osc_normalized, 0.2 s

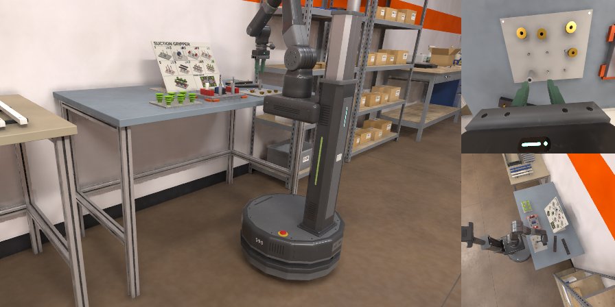R 430 -143 969, 0 1 -100, 1 100 1, 38. Base. Camera -880 1415 1153, 66 -68 -33, -70 -71 5

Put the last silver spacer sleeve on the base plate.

[0.022, -0.089, -0.057, 0.000, 0.000, 0.000, 0.31, 0.000, 0.000, 0.000]
